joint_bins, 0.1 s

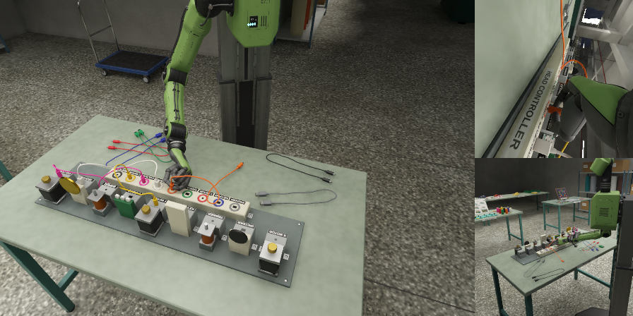R joints -13 28 88 -4 -45, 498 -385 59, 67 -62 -41, 68 73 2, 0, tips 14 36 106, 18 57 108, 6 45 63, -10 43 56. Torso joints 804. Base. Camera 1217 -281 796, -74 14 -66, 19 98 -1

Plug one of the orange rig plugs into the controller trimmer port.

128 128 128 128 128 0 128 128 128 128 128 128 128 128 128 128 128 128 128 128 128 128
